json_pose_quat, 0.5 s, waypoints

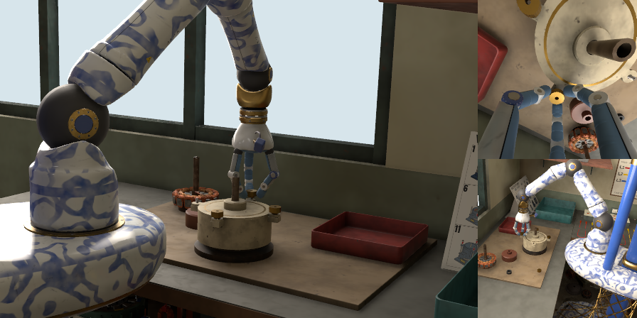R 524 127 121, 0 0 -100, -51 86 0, 24, tips 0 -21 146, 17 10 147, -18 10 147. Base. Camera -406 -1039 473, 60 78 -19, 80 -60 3
{"arm": {"position": [0.524, 0.127, 0.121], "rotation": [0.002, -0.264, 0.964, 0.000], "gripper": 0.024, "thumb": [0.000, -0.021, 0.146], "index": [0.017, 0.010, 0.147], "middle": [-0.018, 0.010, 0.147]}, "base": [0.000, 0.000, 0.000]}

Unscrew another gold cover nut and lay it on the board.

{"arm": {"position": [0.524, 0.127, 0.122], "rotation": [0.002, -0.399, 0.917, 0.000], "gripper": 0.004, "thumb": [0.000, -0.009, 0.142], "index": [0.002, 0.001, 0.140], "middle": [-0.003, 0.002, 0.140]}, "base": [0.000, 0.000, -0.001]}
